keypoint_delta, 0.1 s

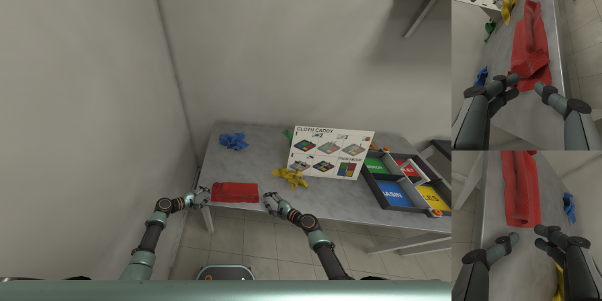R 214 760 326, -50 54 68, 8 -76 65, 22, tips 0 -20 145, 12 19 146, -12 19 146. L -97 761 351, 73 48 48, -8 76 -64, 21, tips 0 20 145, 12 -19 147, -12 -19 146. Base. Head 0 49. Camera 1610, 0 75 66, 100 0 0

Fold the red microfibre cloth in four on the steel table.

R511488490501497501500505496t500500500i500500500m500501500 L484488494501497501501504496t500500500i500500500m500500500 B500500500
